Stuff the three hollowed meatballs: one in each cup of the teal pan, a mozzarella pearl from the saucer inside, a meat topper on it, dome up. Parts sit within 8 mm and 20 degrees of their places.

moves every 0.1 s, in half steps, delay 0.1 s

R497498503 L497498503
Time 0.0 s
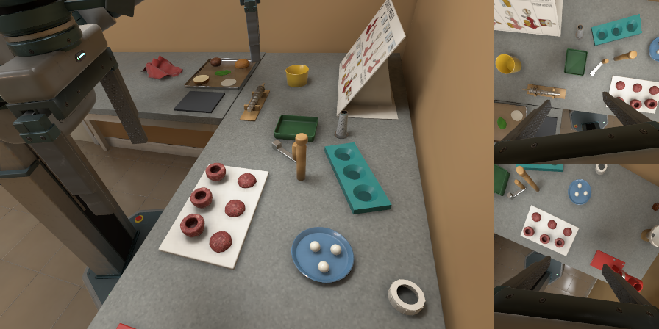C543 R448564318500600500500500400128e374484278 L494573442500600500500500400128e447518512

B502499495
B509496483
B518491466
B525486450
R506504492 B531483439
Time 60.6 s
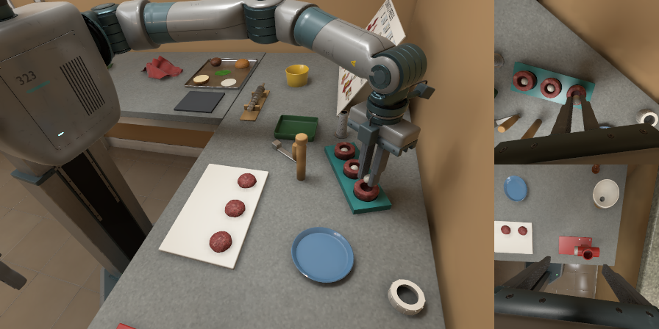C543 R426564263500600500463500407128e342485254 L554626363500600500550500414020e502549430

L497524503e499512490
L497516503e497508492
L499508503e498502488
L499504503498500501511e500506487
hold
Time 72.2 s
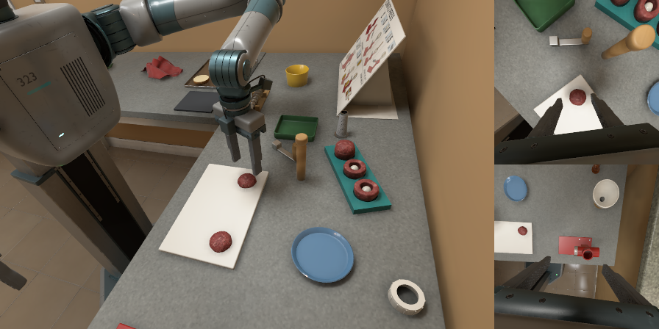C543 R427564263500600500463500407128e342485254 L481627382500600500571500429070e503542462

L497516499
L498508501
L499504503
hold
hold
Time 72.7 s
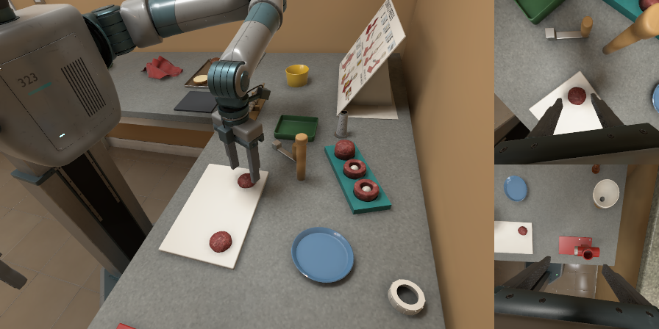C543 R426564263500600500463500407128e342485254 L481631382500600500571500429070e503543461

hold
L499510503
L499522503
L499532503
L499530503
L501524502
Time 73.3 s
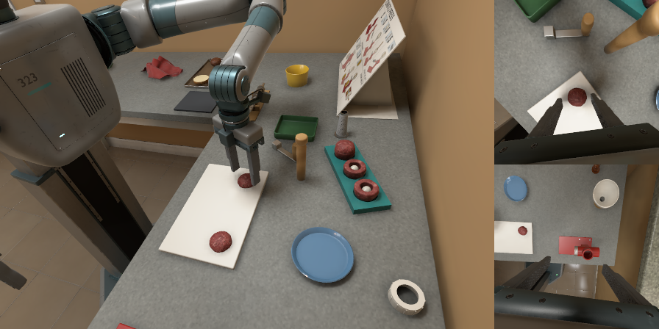C543 R426564263500600500463500407128e342485254 L481634382500600500571500429070e503546461

L499518503
L499510503
hold
hold
L499500503
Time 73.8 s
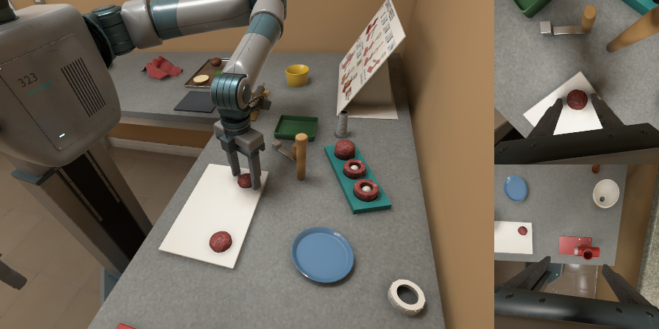C543 R426564263500600500463500407128e342485254 L481638382500600500571500429070e503548461

L499500503500500500475
hold
hold
hold
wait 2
L502482499500500500496
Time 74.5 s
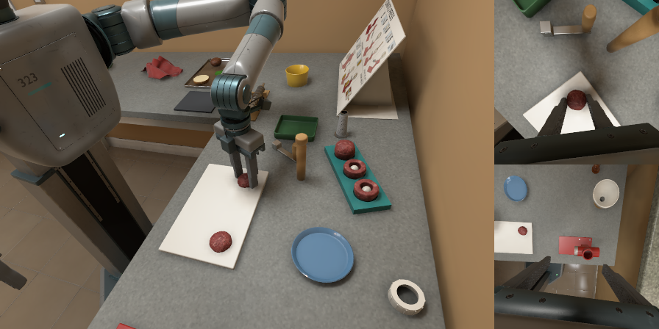C543 R427564263500600500463500407128e342485254 L481638382500600500571500429049e503548461

L509466497
L529448486
L551440476e499462492
L575438461e500462481
L596440452e500466468
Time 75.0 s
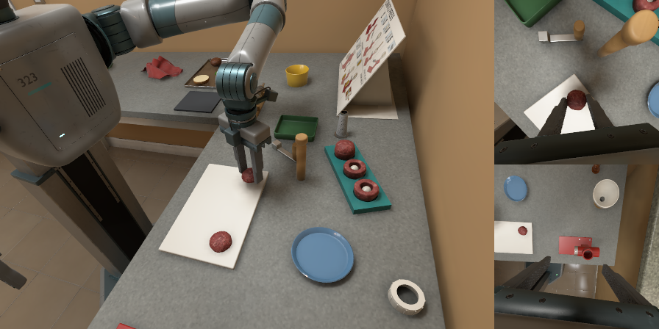C543 R426564263500600500463500407128e342485254 L488628378499600500571500429048e503542460

L608448446e501478460
L616452443e501484453
L621456447e501490447
L623462453e499490443
L627468469e499498449
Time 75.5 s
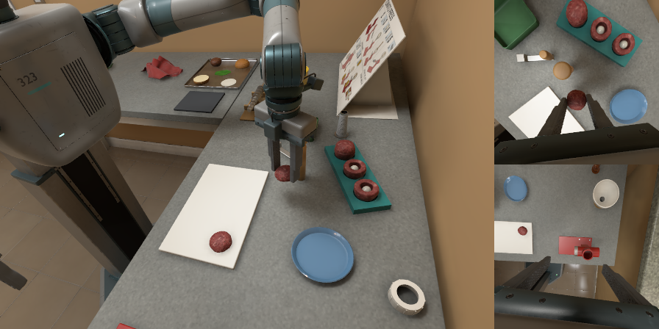C543 R427564263500600500463500407128e342485254 L512619366499600500571501429048e503538450

L629474487
L627482517
L623490548
L614498573
L605506584
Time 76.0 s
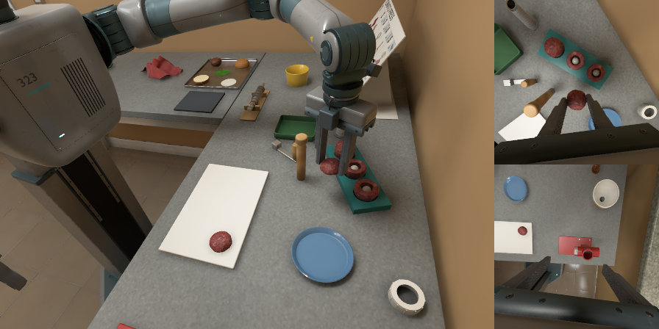C543 R427564263500600500463500407128e342485254 L538615370499600500571501429048e503540447

L589516579
L572528566
L547534545
L526534527
L508524512
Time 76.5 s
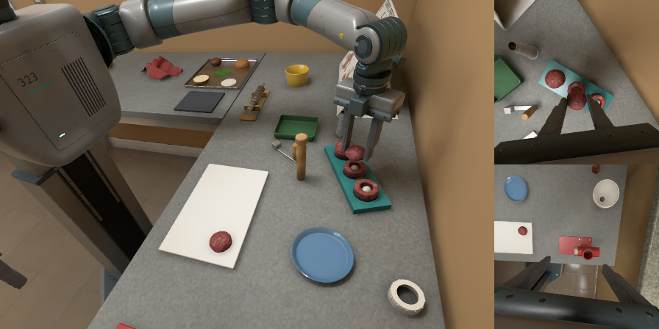C543 R427564263500600500463500407128e342485254 L552621382499600500571500429048e503544451

L502516506
L499508503
hold
hold
hold
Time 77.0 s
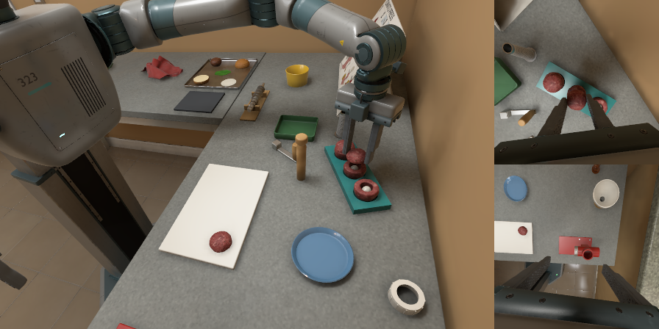C543 R427564263500600500463500407128e342485254 L553623382500600500571500429048e503545451

L497510503
L497522503
L497530503
L499530503
L498524501
L498518501
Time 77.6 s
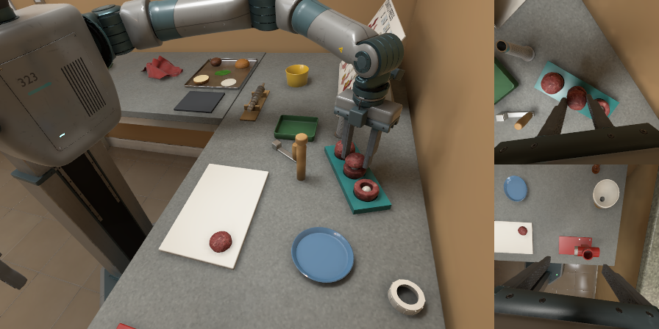C543 R427564263500600500463500407128e342485254 L553628382500600500571500429048e504548451

hold
L499504503499500498517
hold
hold
hold
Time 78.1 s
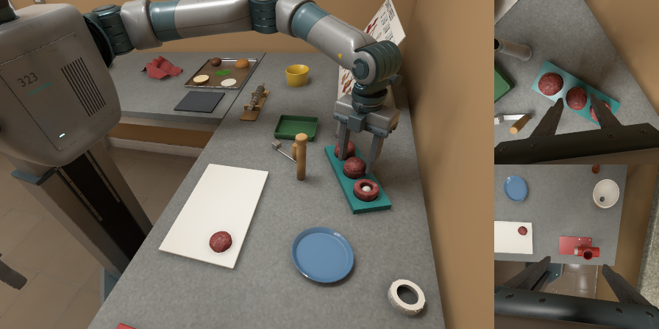C543 R427564263500600500463500407128e342485254 L553630382500600500571500429065e504549451

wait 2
L495482498
L489466491
L471450472
L452446453500500500505e499466473
L429452429
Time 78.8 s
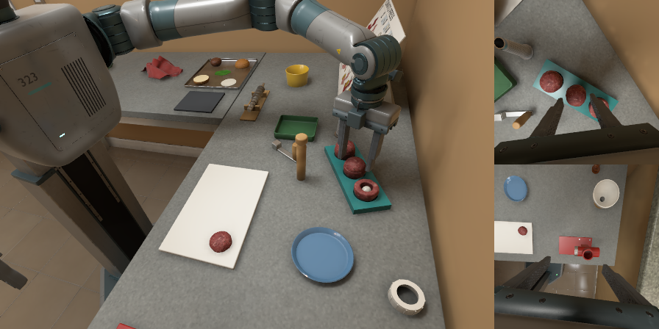C543 R427564263500600500463500407128e342485254 L550625380500600500571499429065e504545450

L414462416
L399474410
L390482413
L381490425
L375496438
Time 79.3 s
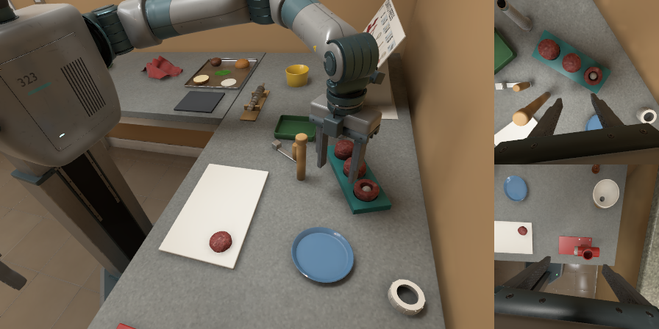C543 R427564263500600500463500407128e342485254 L531619362501600500571499429070e503540441

L369500446
L368504448e494490458
L366506449
L366506449
L366508449
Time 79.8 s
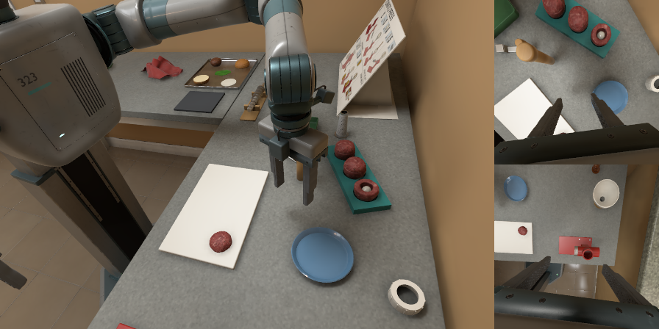C543 R426564263500600500463500407128e342485254 L505619350501600500571499430070e501538433

L368510450
L368514450
L372520454
L386528457
L406536467
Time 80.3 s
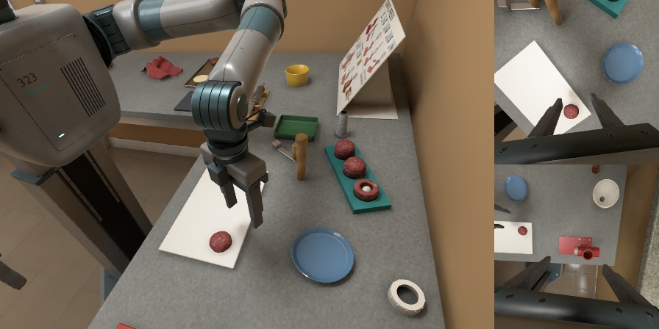C543 R426564263500600500463500407128e342485254 L478623339501600500571499430070e498539418

L437538477
L463534490
L484526497
L494518500
hold
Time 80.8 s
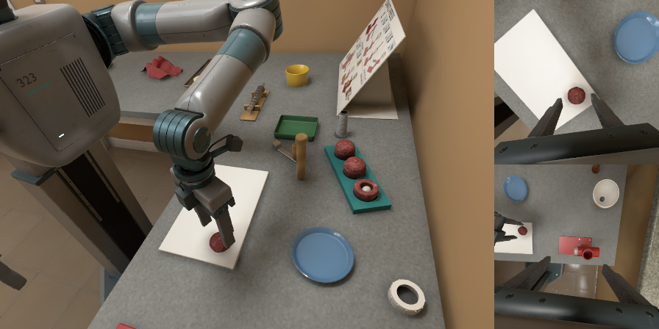C543 R427564263500600500463500407128e342485254 L467630335501600500571500430070e496544412

hold
hold
hold
hold
L499510503
L499522503
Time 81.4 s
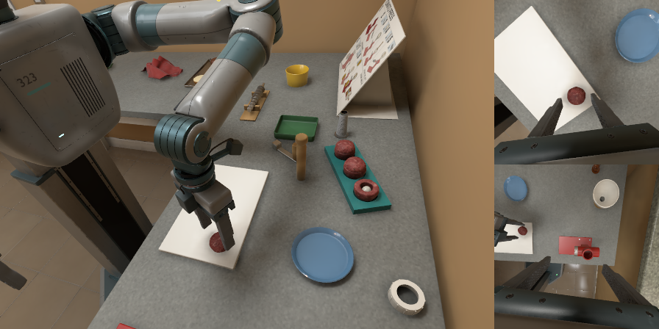C543 R426564263500600500463500407128e342485254 L467631334500600500571500429070e496544412

L498532501e497516491
L498530501
L498524501
L499516503
hold
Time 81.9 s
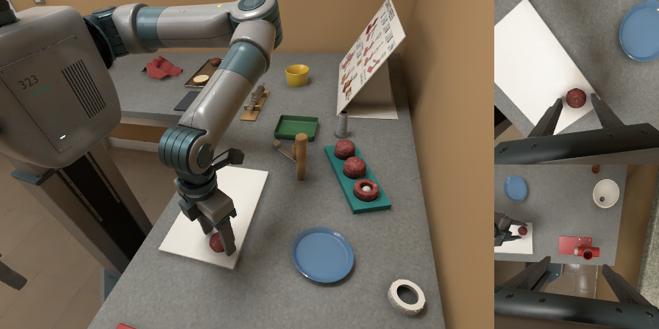C543 R426564263500600500462500407128e342486255 L467637334500600500571500429070e496547411

L499504503
hold
L499500503500500500475
hold
hold
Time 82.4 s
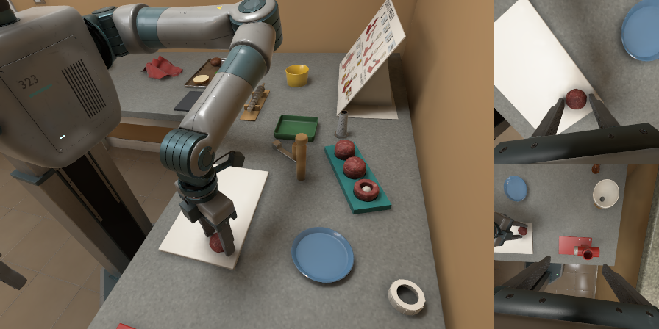C543 R426564263500600500463500407128e342486255 L467638334500600500571500429049e496548411

hold
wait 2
Re507490495 L503482503500500500497
L511466507
L532448512500500500497
L552440522
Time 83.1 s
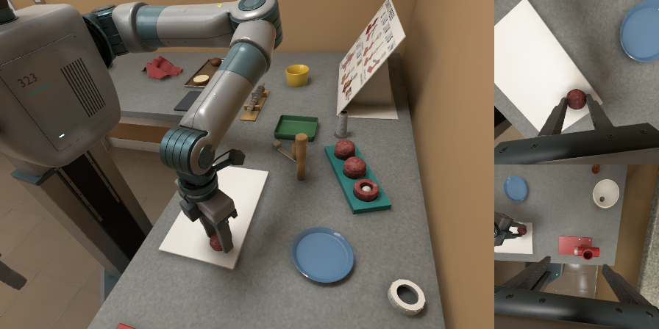C543 R427564263500600500463500407128e342484254 L468635335500600500571500429048e497544412

L580438529
L602442537
L616448540
L621456545
L623462544
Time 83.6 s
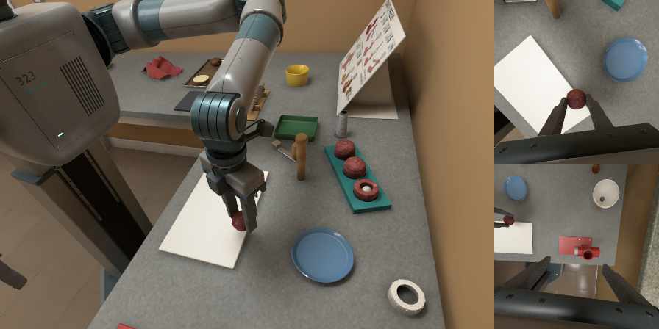C543 R427564263500600500463500407128e342484254 L486623341500600500571500429048e500539425

L626466545
L626470545
L626472545
L626478547
L628482546
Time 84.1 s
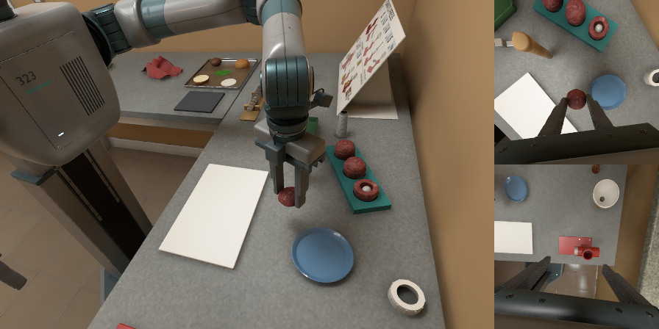C543 R427564263500600500463500407128e342484254 L513617350500600500571500429048e502538434

L628488546
L628492546e500508500
L626498545e500514487
L623506544e499518473
L607520539
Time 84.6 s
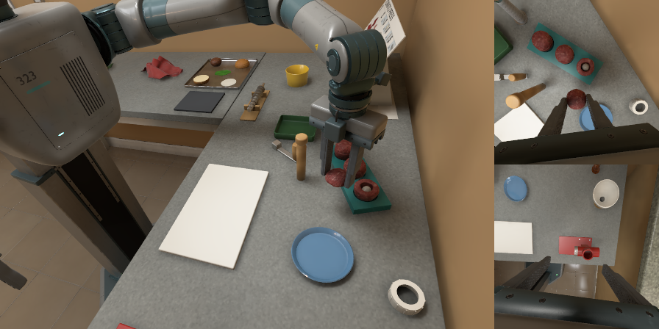C543 R427564263500600500463500407128e342484254 L540615359499600500571501429048e502540435

L587532531
L557536523
L532532512
L510526505
L501516502
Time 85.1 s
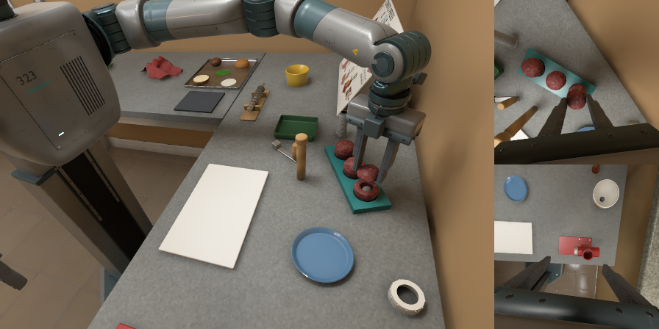C543 R427564263500600500463500407128e342484254 L555622364499600500571501429048e502545430

L499508503
hold
hold
hold
L496510501
